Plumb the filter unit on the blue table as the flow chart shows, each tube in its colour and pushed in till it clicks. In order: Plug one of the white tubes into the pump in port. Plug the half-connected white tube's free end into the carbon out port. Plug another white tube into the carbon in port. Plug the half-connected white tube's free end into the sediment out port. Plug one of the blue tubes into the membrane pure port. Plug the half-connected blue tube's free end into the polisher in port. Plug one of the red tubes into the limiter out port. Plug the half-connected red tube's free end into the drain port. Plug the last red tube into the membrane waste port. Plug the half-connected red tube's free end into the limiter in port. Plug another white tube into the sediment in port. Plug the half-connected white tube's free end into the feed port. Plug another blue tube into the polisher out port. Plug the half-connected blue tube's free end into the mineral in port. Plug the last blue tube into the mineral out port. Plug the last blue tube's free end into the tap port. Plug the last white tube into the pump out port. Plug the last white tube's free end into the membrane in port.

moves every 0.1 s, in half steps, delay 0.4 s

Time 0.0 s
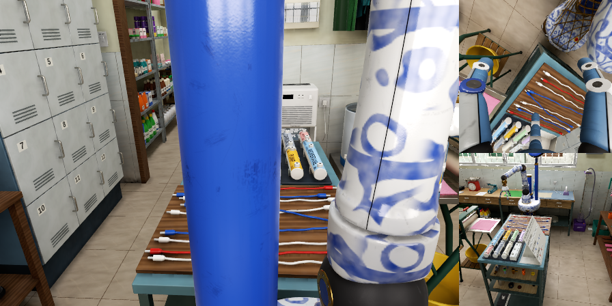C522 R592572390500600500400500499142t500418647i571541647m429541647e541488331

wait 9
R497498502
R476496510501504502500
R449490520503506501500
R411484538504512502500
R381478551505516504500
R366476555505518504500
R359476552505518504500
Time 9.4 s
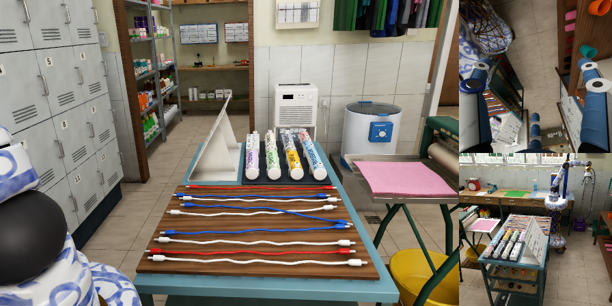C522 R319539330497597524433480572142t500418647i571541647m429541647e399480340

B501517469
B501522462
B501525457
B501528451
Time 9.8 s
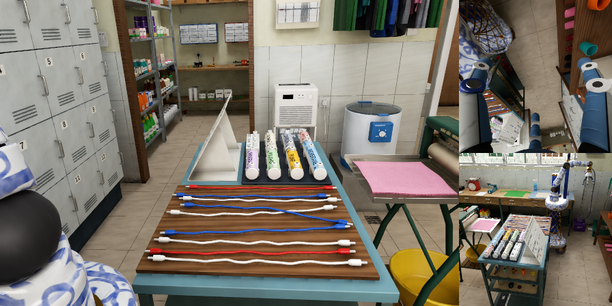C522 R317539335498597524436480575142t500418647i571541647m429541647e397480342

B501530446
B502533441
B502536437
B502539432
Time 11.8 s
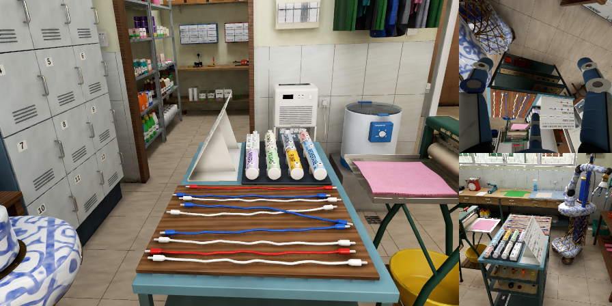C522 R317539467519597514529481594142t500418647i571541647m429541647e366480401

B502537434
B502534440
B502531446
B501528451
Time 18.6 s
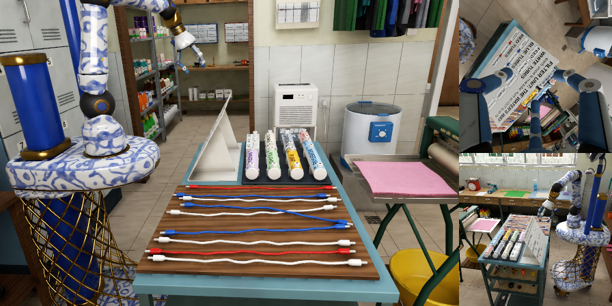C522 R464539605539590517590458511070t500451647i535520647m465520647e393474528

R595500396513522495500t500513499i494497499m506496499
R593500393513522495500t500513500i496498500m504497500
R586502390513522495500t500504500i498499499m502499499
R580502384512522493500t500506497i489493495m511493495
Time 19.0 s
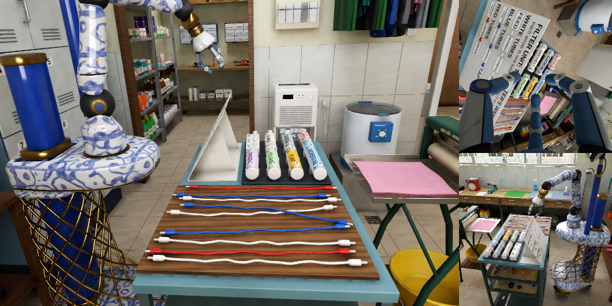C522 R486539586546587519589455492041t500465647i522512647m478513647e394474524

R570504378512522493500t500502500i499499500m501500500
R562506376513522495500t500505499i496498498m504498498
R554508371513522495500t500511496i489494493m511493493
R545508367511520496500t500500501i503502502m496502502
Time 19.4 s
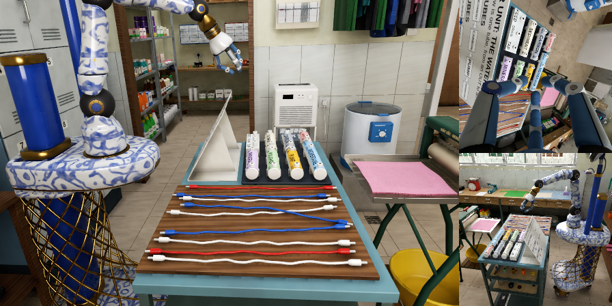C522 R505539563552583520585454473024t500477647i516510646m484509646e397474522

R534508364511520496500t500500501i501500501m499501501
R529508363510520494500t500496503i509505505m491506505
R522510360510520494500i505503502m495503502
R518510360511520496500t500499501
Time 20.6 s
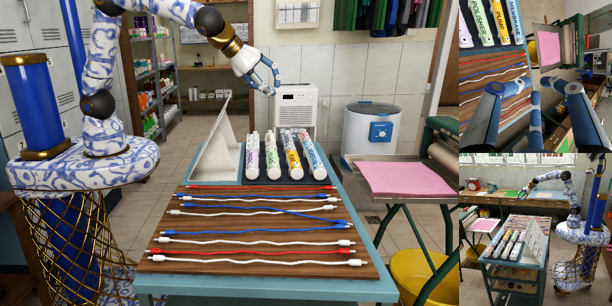C522 R527544479567573515559460430021t500482647i516509646m484509646e413479506

R503502466503506498500
R501500490
R500500500
hold
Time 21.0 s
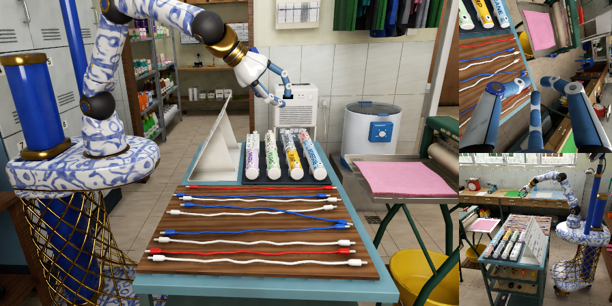C522 R529546454570570512550464421021t500482647i516509646m484509646e421485496

R500500500
B500495500
B500486500
B500475501
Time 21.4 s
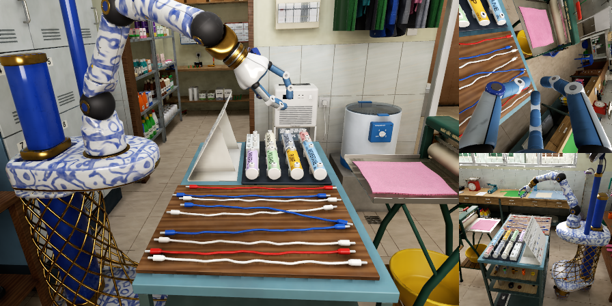C522 R530546451571570512548464420021t500482647i516509646m484509646e423486493

B500466501
B500457501
B499452501
B499449502
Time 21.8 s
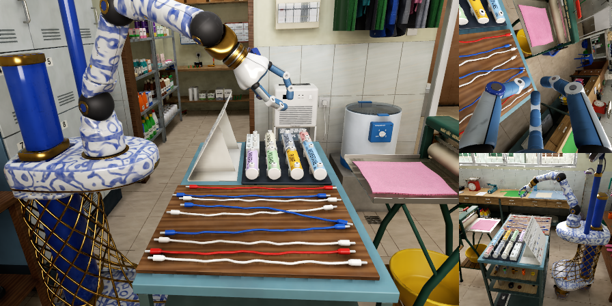C522 R529546448571570511548464420021t500482647i516509646m484509646e422486491

B500447502
B500449501
B500451501
B499458501
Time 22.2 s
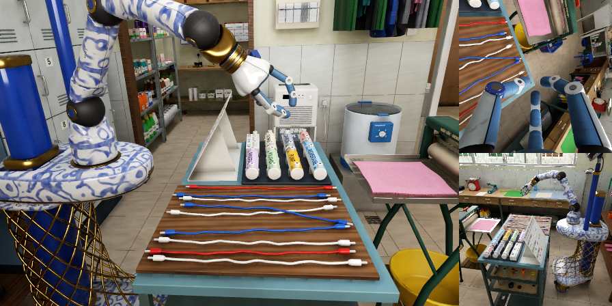C522 R528546430571570512548464420021t500482647i516509646m484509646e421486475

B500464502
B500474501
B500484500
hold
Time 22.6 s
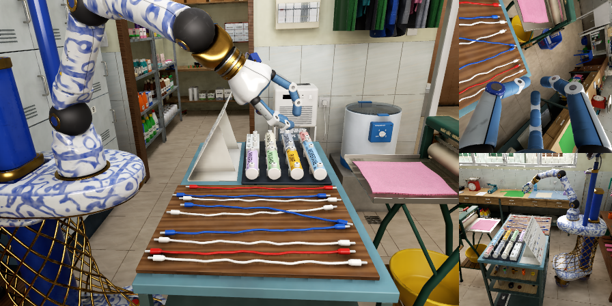C522 R526546410571570512549464420021t500482647i516509646m484509646e419486454

hold
hold
hold
hold
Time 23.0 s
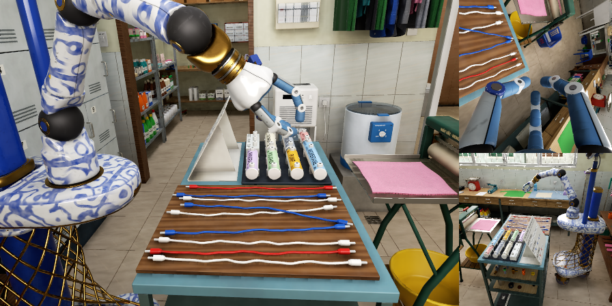C522 R526546401571570512549465420021t500482647i516509646m484509646e418486442

hold
hold
hold
R509524499
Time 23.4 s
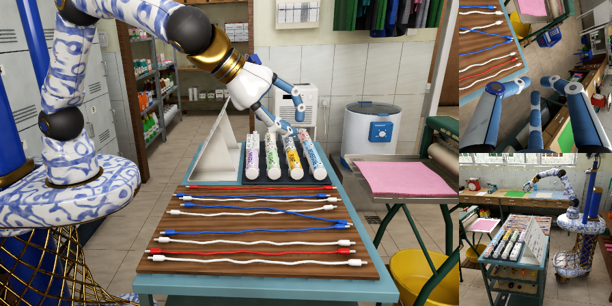C522 R526546401571570512549464420021t500482647i516509646m484509646e418486442

R522554499
R537590497
R546618496
R552634498
R554636497
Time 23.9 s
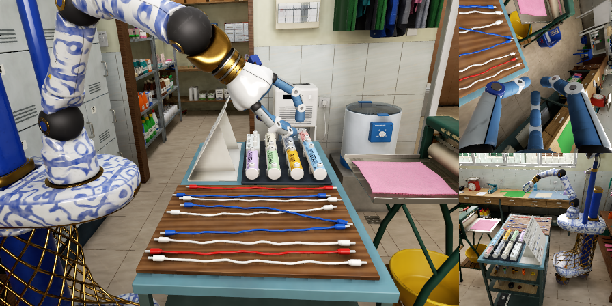C522 R526548401571570512549464420021t500482647i516509646m484509646e419487442

R553638495
R551636496500502496500
R546628499499502491500
R538620498501500486500
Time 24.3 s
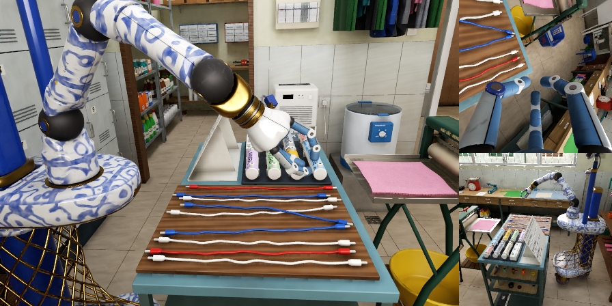C522 R535571400570570512549465420021t500482647i516509646m484509646e429496435

R530608499502500480500e511590436
R521596500503502477500
R514574501504502479500
R509550499503502485500
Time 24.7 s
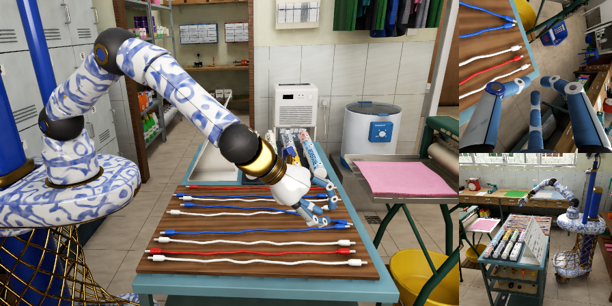C522 R546599400572568512548464420021t500482647i516509646m484509646e440514426

R506526499501500490500
hold
R500500500
hold
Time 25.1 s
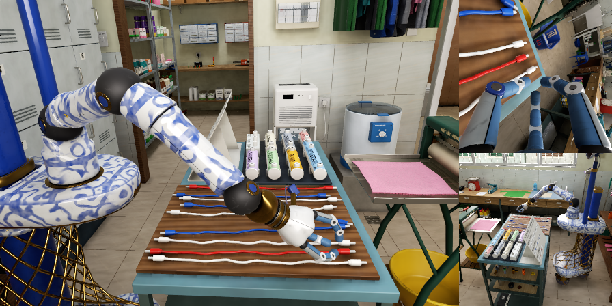C522 R551619400580558514543460419021t500482647i516509646m484509646e441532414

R501500502
R513508506
R524518514
R533528518
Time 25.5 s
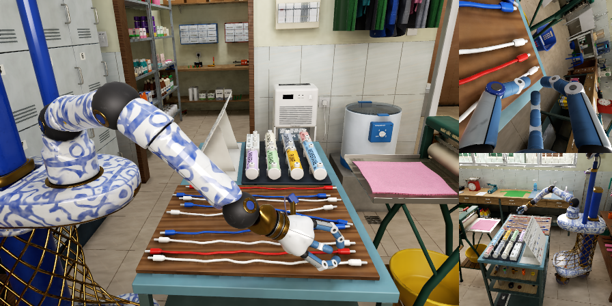C522 R552622400583555514541458419021t500482647i516509646m484509646e440536410

R535532517
R528528512
R516520504
R507514500
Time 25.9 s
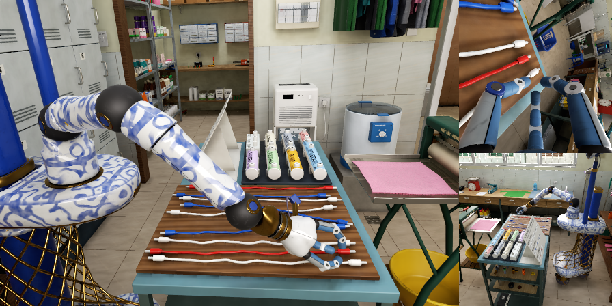C522 R555624401583554514541458419021t500482647i516509646m484509646e442539412

R504512500t500503500i498499500m502499500
R502508499t500505500i496498500m504498500
Rt500505500
R499504498t500504500i496498500m504497500
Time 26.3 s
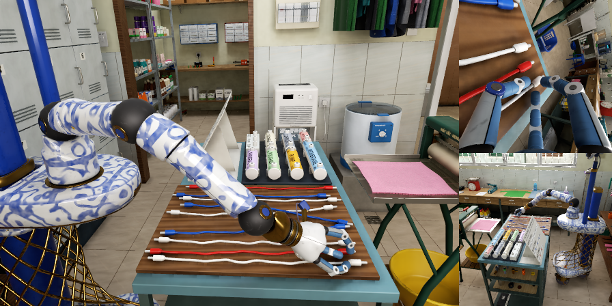C522 R560629404583555514541458419021t500482647i516509646m484509646e447546415

R500504500t500504500i496497500m504497500
R498504501t500504500i496497500m504497500
Rt500504500i496497500m504497500
R499504498t500504500i495498500m504496500
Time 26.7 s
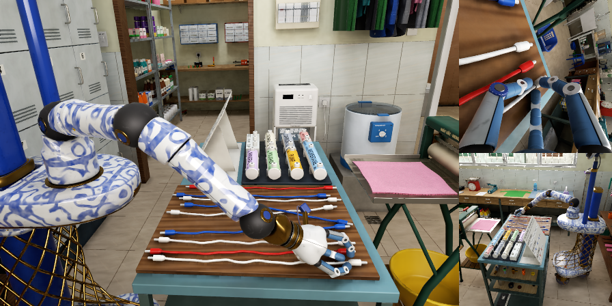C522 R561631404583554514541458419013t500487646i513508647m487508646e447548415

Rt500505500i495498500m505495499
Rt500506500i499500500m502497499
Rt500508496i491495495m510492494
Rt500509495i490494494m511491493
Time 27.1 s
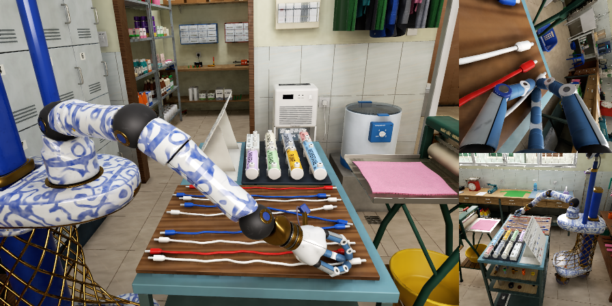C522 R560632404583554514541458419004t500491647i509505647m491507647e447548415

hold
R500502500i490494495m511491494
R498492501
R496478500
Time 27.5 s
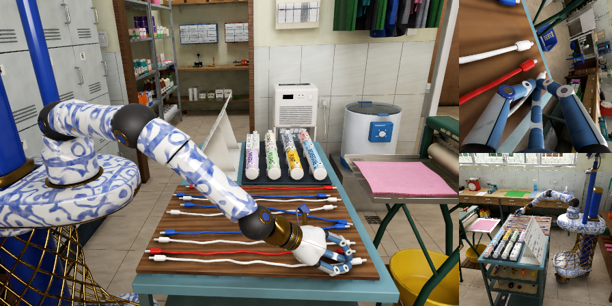C522 R560632404583554514541458419002t500493648i507505648m491508648e447549415

R487454498506502506500
R477432493516502512500
R459420489533504525500
R442416483549508536500
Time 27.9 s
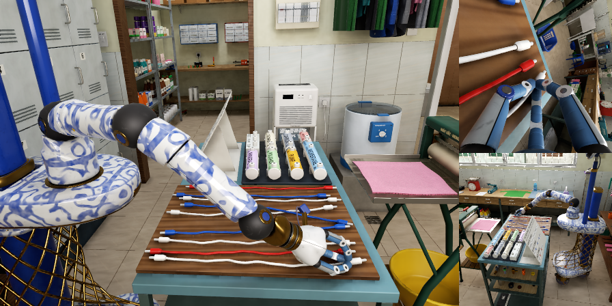C522 R560631403583554514541458419001t500492648i506503647m492507648e447548415

R430414479557512546500
R423412475559512549500
R418410478555516547500
R411404478552520546500
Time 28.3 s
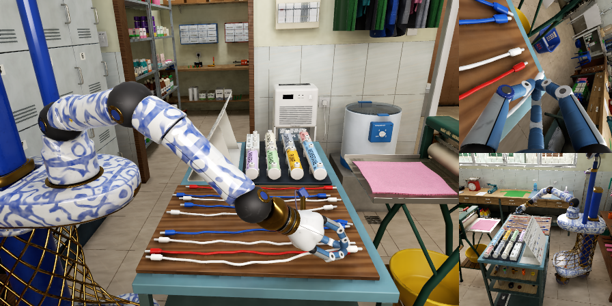C522 R555619402578559519542472414000t500492648i505503647m492506648e445535418

R406400481546520543500
R405402484543522542500
R407402499538522541500
R407402519534522538500
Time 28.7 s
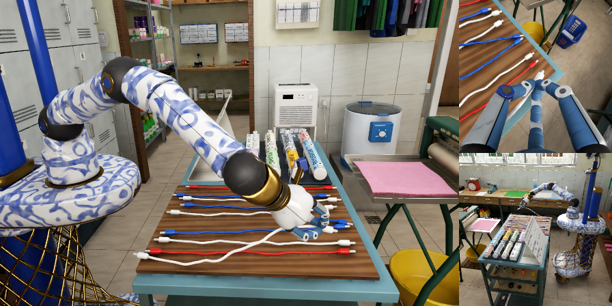C522 R542604399563569536536515408000t500492648i505503647m492506648e442524420

R410404544527520535500
R414408559522518534500
R423414575515514530500
R426418587510512529500
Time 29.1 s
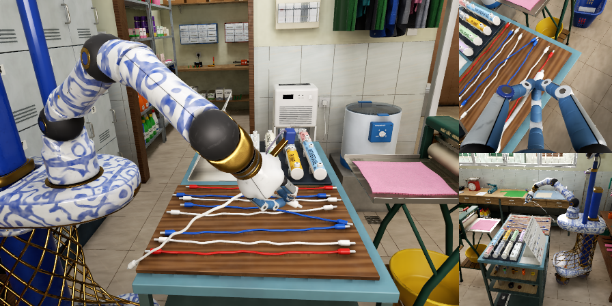C522 R520581396549571550508554416000t500492648i505503647m492506648e435512420

R430422594506512526500
R431426596506510526500
R434428597506510526500
R433428599505510525500
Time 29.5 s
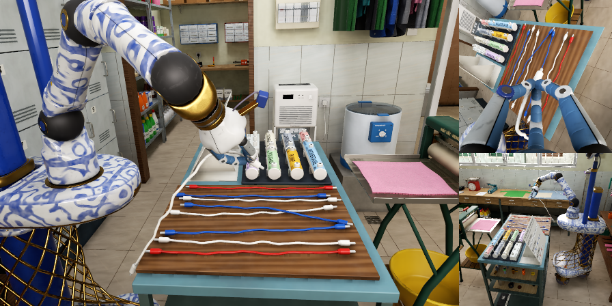C522 R502562408540573555483565426000t500492648i505503647m492506648e424494431

R434432606505512525500
R436438609506512522500
R439450614507512519500
R441460620506512518500
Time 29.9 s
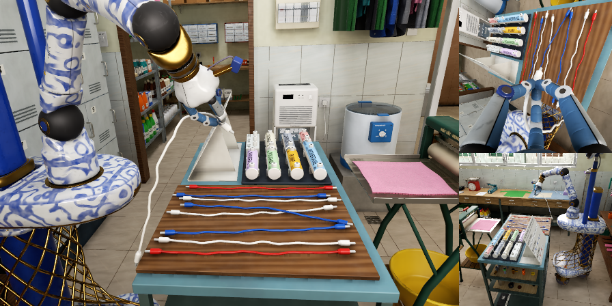C522 R488547427532577555465564431000t500492648i505503647m492506648e409481447

R445474625506514515500
R447484628507516512500
R451494630506516510500
R455502633507516508500
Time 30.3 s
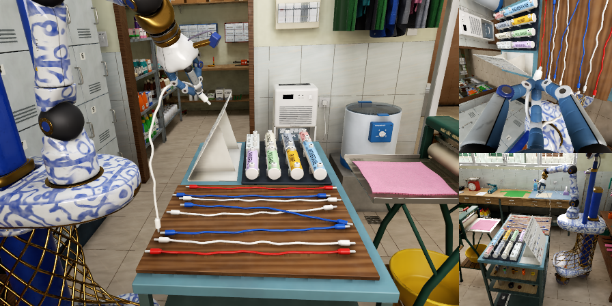C522 R476536447527579555452560436000t500492648i505503647m492506648e390474459

R458506631507516508500
R457508632506516506500
R458508631506514506500
R459508628507514505500
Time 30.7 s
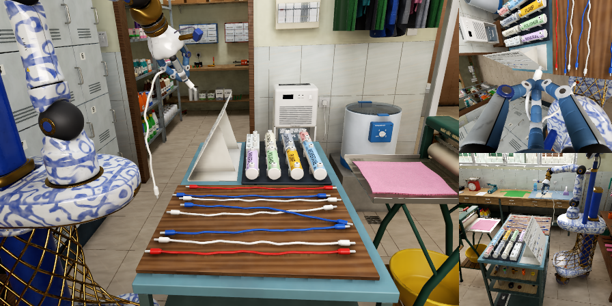C522 R464531476526580555438557446000t500492648i505503647m492506648e371473467

R467506603506512503500
R475504572504510502500
R487500538
hold
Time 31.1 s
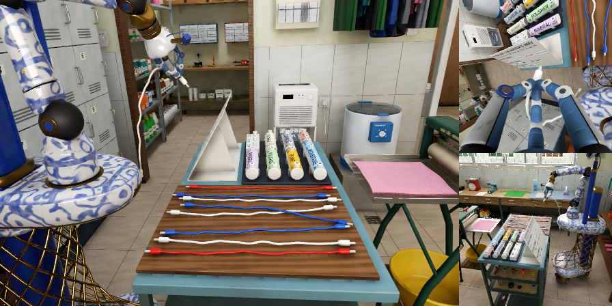C522 R457533500528579554431556454000t500492648i505503647m492506648e357476470

R499498503503500501500
R500500500
hold
hold
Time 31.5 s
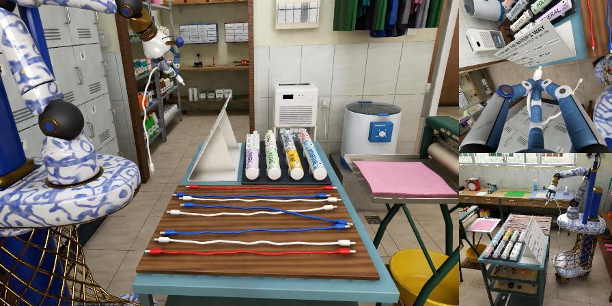C522 R450534520531578554426555462000t500492648i505503647m492506648e351478472

hold
hold
hold
hold
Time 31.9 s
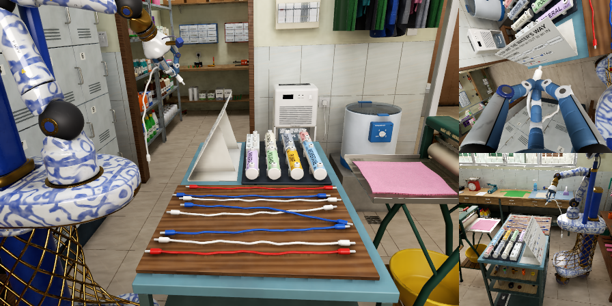C522 R450534520531578555426556462000t500492648i505503647m492506648e351478472

hold
hold
hold
hold
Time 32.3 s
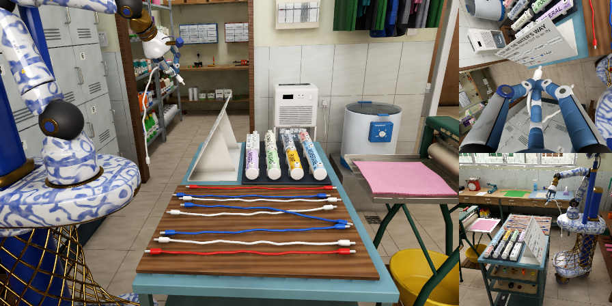C522 R450534520531578555426556462000t500492648i505503647m492506648e351478472

hold
hold
hold
hold
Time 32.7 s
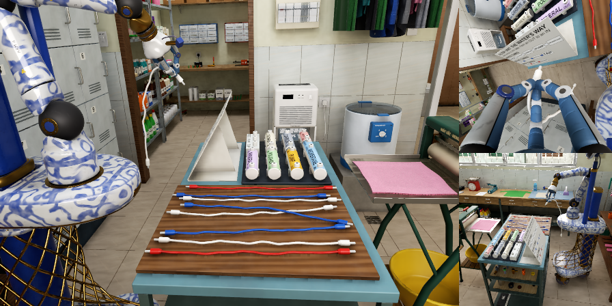C522 R450534520531578555426556462000t500492648i505503647m492506648e351478472

hold
hold
hold
hold
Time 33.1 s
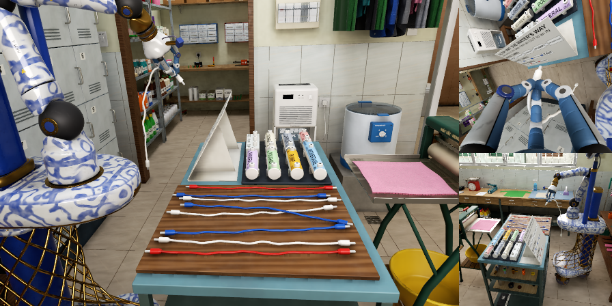C522 R450534520531578555426556462000t500492648i505503647m492506648e351478472

hold
hold
hold
hold
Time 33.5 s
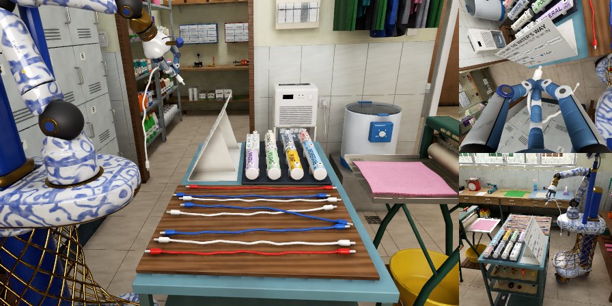C522 R450534520531578555426556462000t500492648i505503647m492506648e351478472

hold
B500501500
B500503500
B500505500
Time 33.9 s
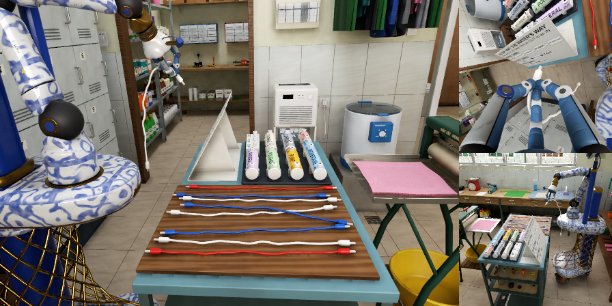C522 R450534520531578555426556462000t500492648i505503647m492506648e351478472

B500506500
B500507500
B500509500
B500510500
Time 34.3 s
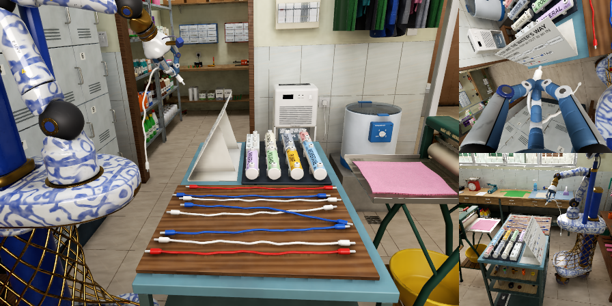C522 R450534520531578555426556462000t500492648i505503647m492506648e351478473

B500510500
B500510500
B500511500
B500511500
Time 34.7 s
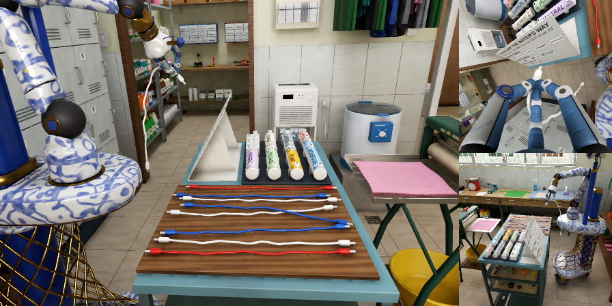C522 R451534523531578555426556462000t500492648i505503647m492506648e352478476

B500510500
B500509500
B500508500
B500507500
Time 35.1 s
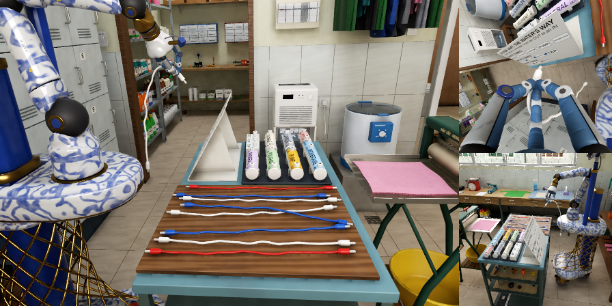C522 R451534528531578555426556462000t500492648i505503647m492506648e352478480

B500506500
B500505500
hold
B500501500
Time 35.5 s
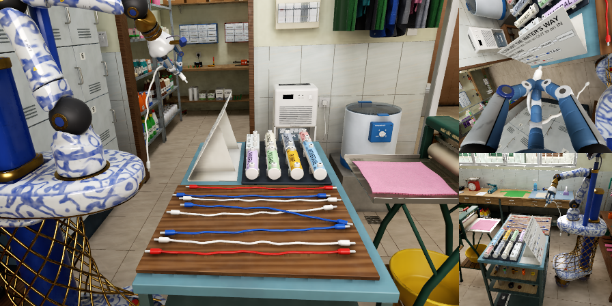C522 R451534531531578555426556462000t500492648i505503647m492506648e352478484

B500501500
B500502500
B500503500
B500504500
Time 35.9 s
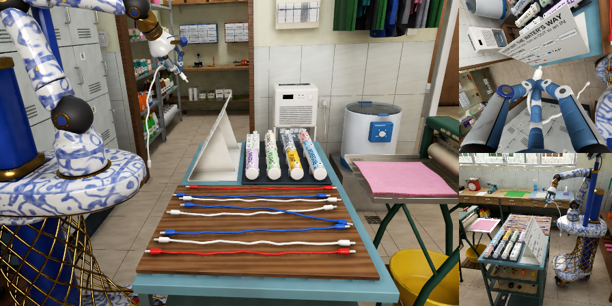C522 R452534534531578555426556462000t500492648i505503647m492506648e352478486

B500505500
B500505500
B500506500
B500507500
